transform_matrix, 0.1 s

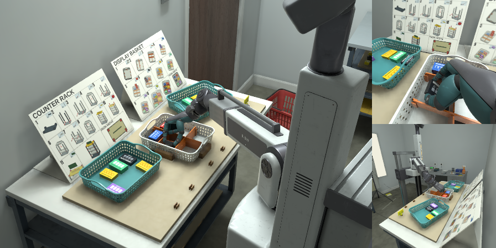R 650 -140 62, -15 53 -84, 99 15 -8, 16, tips 15 21 122, 15 72 123, 7 32 69, -8 28 64, -17 31 56. Base. Camera -341 934 1139, 53 -63 -56, -76 -65 1
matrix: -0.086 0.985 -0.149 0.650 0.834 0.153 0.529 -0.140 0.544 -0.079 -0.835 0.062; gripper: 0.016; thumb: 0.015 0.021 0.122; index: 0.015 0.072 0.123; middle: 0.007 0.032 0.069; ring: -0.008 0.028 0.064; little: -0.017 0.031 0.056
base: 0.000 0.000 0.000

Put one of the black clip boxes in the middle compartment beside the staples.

matrix: -0.086 0.985 -0.149 0.650 0.835 0.153 0.529 -0.140 0.544 -0.078 -0.835 0.061; gripper: 0.017; thumb: 0.015 0.020 0.122; index: 0.016 0.072 0.123; middle: 0.007 0.032 0.070; ring: -0.009 0.028 0.064; little: -0.017 0.031 0.057
